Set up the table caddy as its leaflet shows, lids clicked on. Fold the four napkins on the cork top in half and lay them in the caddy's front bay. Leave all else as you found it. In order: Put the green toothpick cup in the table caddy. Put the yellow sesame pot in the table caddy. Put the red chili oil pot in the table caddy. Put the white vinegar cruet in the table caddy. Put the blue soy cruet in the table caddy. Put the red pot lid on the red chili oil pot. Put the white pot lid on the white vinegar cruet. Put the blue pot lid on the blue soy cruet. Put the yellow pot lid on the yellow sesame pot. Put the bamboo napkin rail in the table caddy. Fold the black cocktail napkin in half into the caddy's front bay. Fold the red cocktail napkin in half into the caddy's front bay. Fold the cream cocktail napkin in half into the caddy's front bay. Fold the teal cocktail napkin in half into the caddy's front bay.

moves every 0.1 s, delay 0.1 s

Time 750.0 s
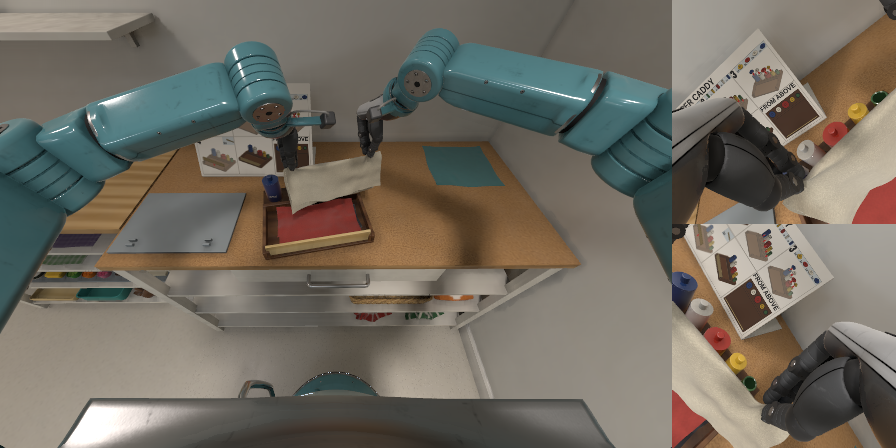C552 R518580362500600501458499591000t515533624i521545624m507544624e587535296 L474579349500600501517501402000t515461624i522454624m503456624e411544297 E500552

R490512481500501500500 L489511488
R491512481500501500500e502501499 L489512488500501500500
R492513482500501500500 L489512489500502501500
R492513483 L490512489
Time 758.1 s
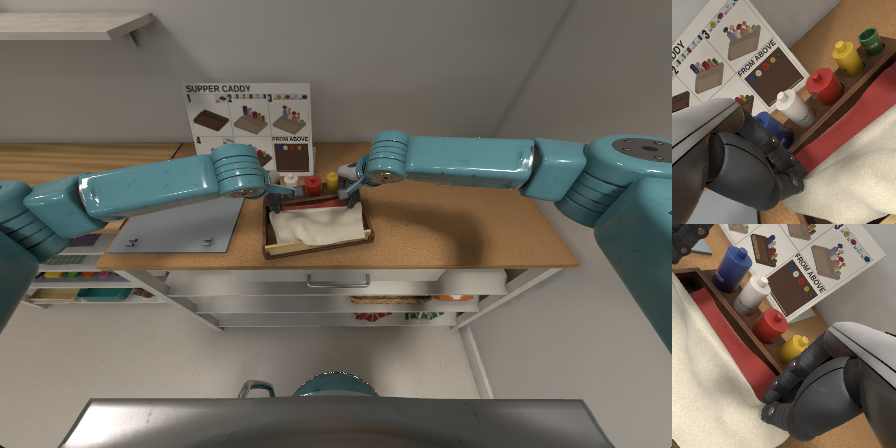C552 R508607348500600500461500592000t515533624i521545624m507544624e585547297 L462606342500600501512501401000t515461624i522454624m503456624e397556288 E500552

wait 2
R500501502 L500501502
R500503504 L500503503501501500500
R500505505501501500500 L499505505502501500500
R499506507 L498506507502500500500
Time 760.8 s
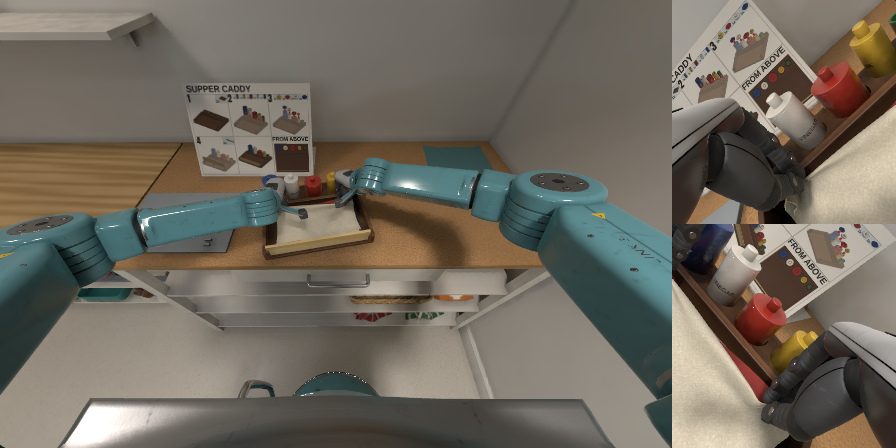C552 R505626369495599513462487591000t515533624i521545624m507544624e572560298 L460626363497596529511529405000t515462624i522454624m503456624e403569287 E500552

R500504500 L500505501e501499501
R500507501 L499507502e502502500
R500508501 L499509502e502504500
R500506500 L500507501501500500500e502503500
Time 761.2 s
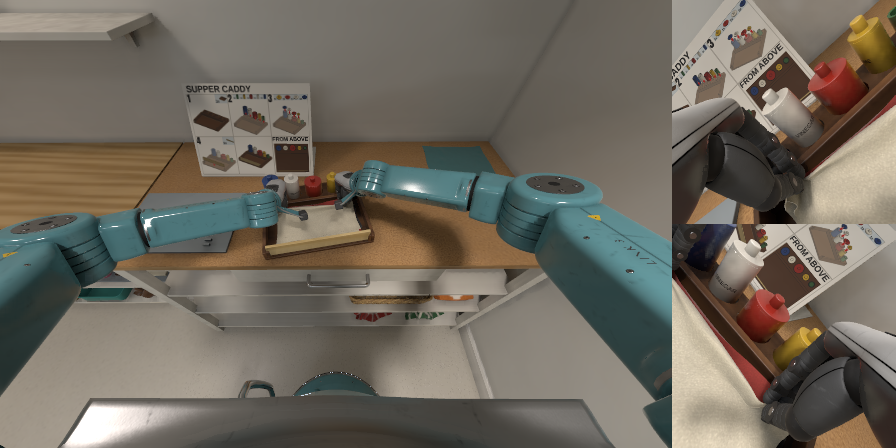C552 R505628369495599512462487591000t515533624i521545624m507544624e572561297 L459628364497596528511529405000t515462624i522454624m503456624e404569287 E500552

R500505500 L500505500
hold
hold
hold
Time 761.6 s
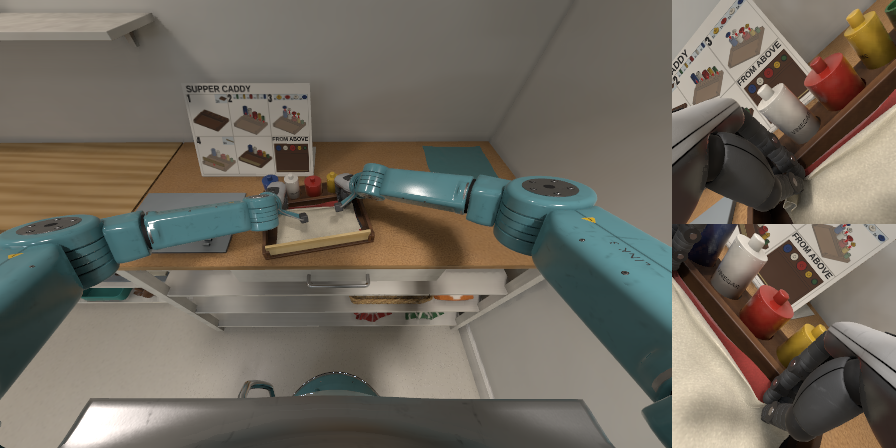C552 R505630369495599513462486591000t515533624i521545624m507544624e571562297 L459630364497596529511529405000t515462624i522454624m503456624e405570287 E500552

hold
Rt503520493i498490495m498497498 Lt503483493i498511495m502503497
Rt502510497i499501499m498506500 L500499499t502493497i499499500m501495500
R501499500t501500500i500514502m498517502 Lt501505500i501487501m500487500
Rt500495501i500515501m499516501 L500499498t501509501i501483501m500485501
R500499500t500492501i499518501m499516501 Lt500511502i501483501m500485501
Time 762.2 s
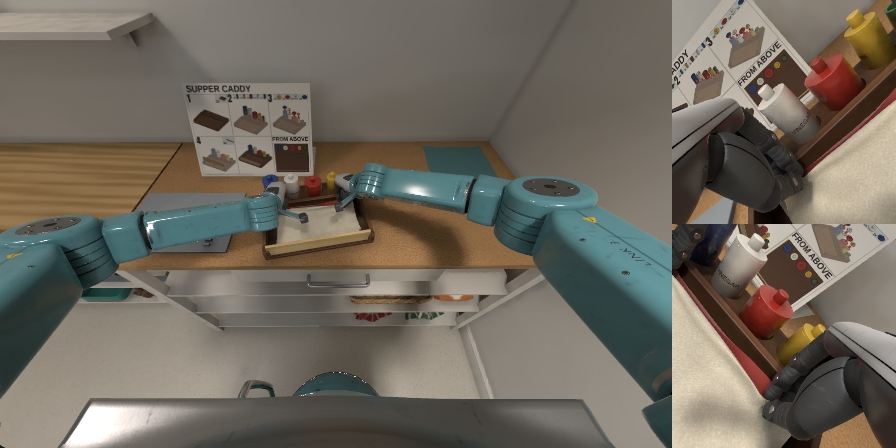C552 R506630369495599513462487591007t515534624i521555625m504557625e571562297 L459629363497596529511530405005t515464623i521444625m504444624e404570287 E500552

Rt500495501i500510501m500508501 L501499498t500507501i500492500m501491501
R499499500 Lt500502500m500496500
Rm500501500 L500499498
Ri500499500
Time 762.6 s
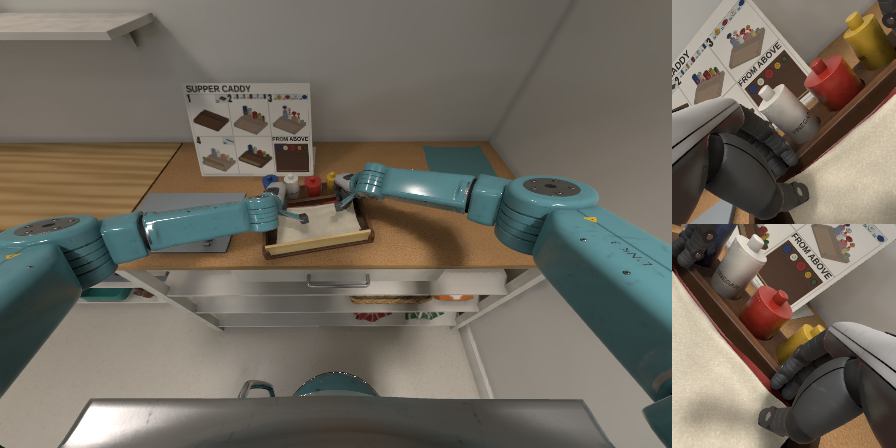C552 R505629369495599513462486591022t515529624i521566626m504565626e571562297 L460629363497596529511530405020t515470624i521436625m504436625e404570287 E500552

Lm500501500
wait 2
R500497500 L500497500499500500500
R500494500499500500500 L500494500498500500500
R500489501 L500490499498500500500
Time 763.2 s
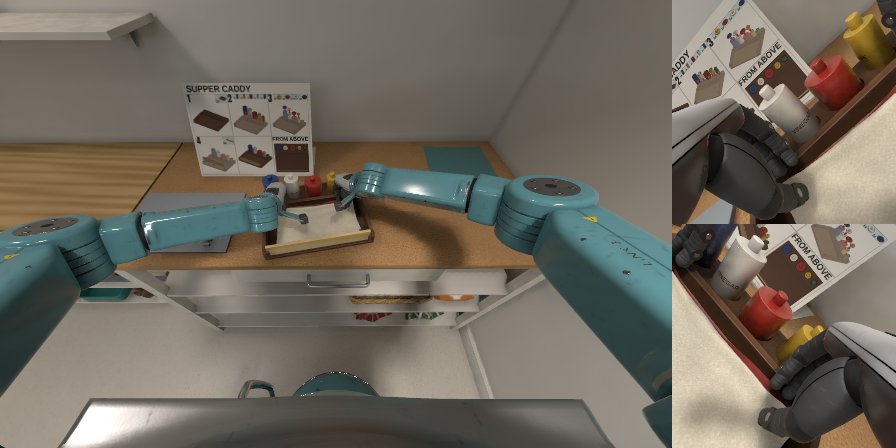C552 R505628369495599512462487591021t515529625i521565626m504565625e572561297 L460628362497596528511529405019t515470624i521436625m504436625e404569287 E500552

R500486501498500499500 L501488498497500499500
R500486500497500499500e500486504 L501486498496500499500
R500487500 L501487499497500500500
R500490500498500499500 L500490499498500500500
